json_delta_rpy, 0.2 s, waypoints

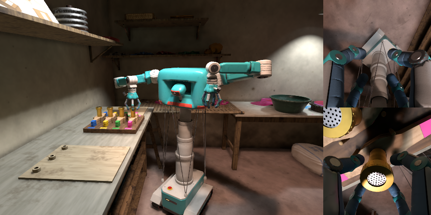R 361 -267 142, 3 0 -100, -67 74 -1, 53, tips 0 -33 123, 34 0 123, 0 33 123, -33 0 123. L 342 332 239, -1 0 -100, 100 -4 -1, 45, tips 0 29 124, 30 0 123, 0 -29 123, -30 0 123. Base. Camera 1372 678 499, -80 -54 -25, -56 83 -1

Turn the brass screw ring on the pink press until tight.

{"right": {"position": {"x": -1.0, "y": -1.5, "z": 16.7}, "rotation": {"roll": -0.1, "pitch": 0.5, "yaw": 0.0}, "thumb": {"thumb_x": 0.0, "thumb_y": -0.1, "thumb_z": 0.0}, "index": {"index_x": -0.2, "index_y": 0.0, "index_z": -0.1}, "middle": {"middle_x": 0.0, "middle_y": -0.1, "middle_z": -0.1}, "ring": {"ring_x": -0.2, "ring_y": 0.0, "ring_z": -0.1}}, "left": {"position": {"x": -0.3, "y": 0.0, "z": -0.1}, "index": {"index_x": 0.1, "index_y": 0.0, "index_z": 0.0}, "middle": {"middle_x": 0.0, "middle_y": 0.4, "middle_z": -0.2}, "ring": {"ring_x": -0.1, "ring_y": 0.0, "ring_z": 0.0}}, "base": {"forward": -0.2, "left": 0.0, "turn_left": 0.0}}
